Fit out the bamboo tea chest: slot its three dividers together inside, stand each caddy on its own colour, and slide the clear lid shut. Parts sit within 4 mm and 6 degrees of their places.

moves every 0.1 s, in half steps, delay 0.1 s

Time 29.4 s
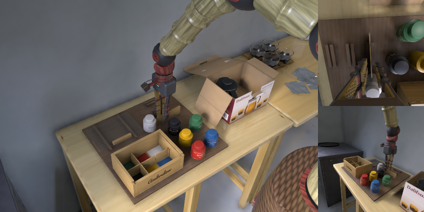C542 R506703467500600499558499418020e552556414

R501498498
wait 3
R501496498502500501480
hold
hold
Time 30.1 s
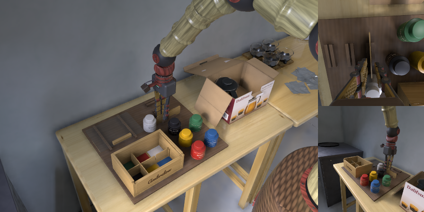C542 R506704467500600500558500418020e552556414

hold
hold
hold
hold
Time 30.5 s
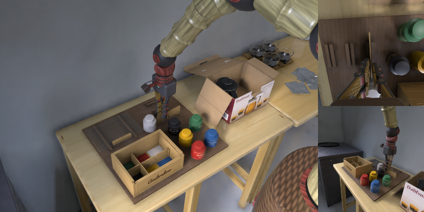C542 R506704467500600500558500418003e552556414

hold
R501494498
R501480498
R501462498500496500500
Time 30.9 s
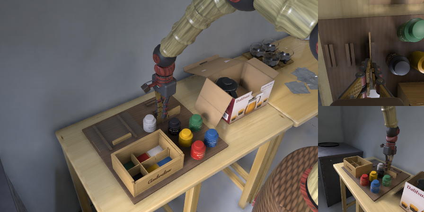C542 R506704467500600500558500418002e552556414

R503430500500484500500
R502408497500468500500
R499404482500450500500
R499420459498440499500
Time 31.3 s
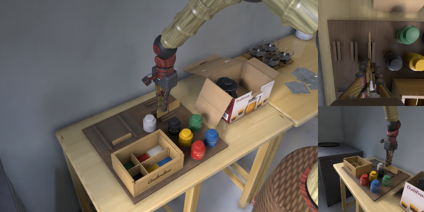C542 R506692467499600501566501425002e555548410

R497446435498436499500
R495466416498434499500
R496486399498434499500
R495492394500434500500
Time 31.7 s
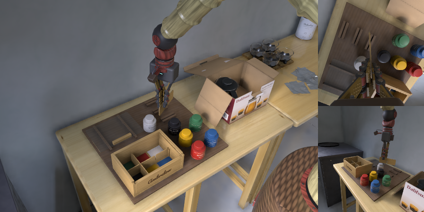C542 R505681455500600500592500460002e558537401

R496496389500434500500
R496498389499434502500
R496498389497434500500
R496500392497434500500
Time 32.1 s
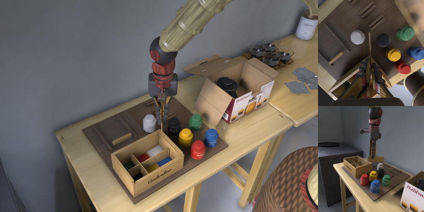C542 R504680434500600501600500505002e557531389

R495498396498438499500
R498500403498444499500
R498498426499456502500
R501498453499470502500
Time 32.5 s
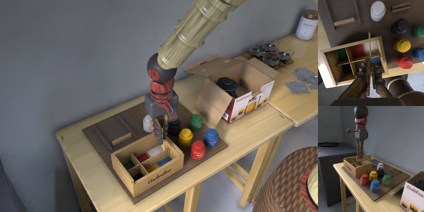C542 R503681412500600501589499547002e556527379

R503498480
hold
hold
R502496501
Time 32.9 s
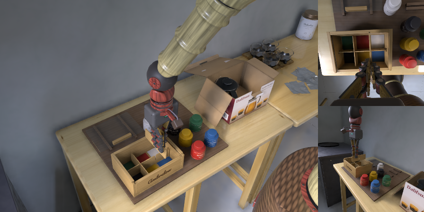C542 R503681406500600500581500558002e556526376

R503496500500500500500
R503502500
R502516501
R502532501
